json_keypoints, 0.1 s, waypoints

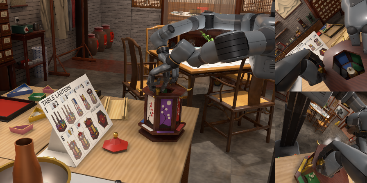R 494 -17 256, -1 0 -100, -67 74 0, 16, tips 16 31 123, 25 63 125, 6 64 125, -13 41 63. L 523 152 258, -1 0 -100, -100 5 1, 17, tips 17 -31 123, 25 -64 125, 6 -64 124, -13 -40 64. Base. Camera 287 1460 712, 23 -91 -33, -97 -26 3
{"right": {"points": [494.6, -17.0, 376.2, 505.9, -30.5, 256.1, 481.6, -3.4, 256.3], "thumb": [15.5, 30.6, 123.0], "index": [25.0, 63.0, 124.7], "middle": [5.6, 63.9, 124.6], "ring": [-13.2, 40.6, 63.3]}, "left": {"points": [524.8, 151.4, 377.7, 504.9, 152.5, 257.9, 541.3, 150.9, 257.4], "thumb": [16.9, -31.2, 123.2], "index": [25.1, -64.5, 124.8], "middle": [5.6, -64.1, 124.5], "ring": [-13.2, -40.2, 63.7]}, "base": [0.0, 0.0, 0.000]}

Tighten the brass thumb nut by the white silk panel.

{"right": {"points": [494.3, -17.0, 377.2, 500.6, -25.0, 257.2, 486.5, -8.4, 257.3], "thumb": [22.0, 67.3, 106.2], "index": [23.0, 42.2, 116.8], "middle": [5.6, 44.8, 115.6], "ring": [-13.2, 40.6, 59.4]}, "left": {"points": [524.4, 150.8, 378.7, 511.8, 151.6, 258.8, 533.6, 150.4, 258.5], "thumb": [20.3, -62.1, 109.5], "index": [23.2, -45.5, 117.8], "middle": [5.6, -47.7, 116.2], "ring": [-13.2, -40.2, 60.7]}, "base": [-0.6, 0.0, 0.001]}
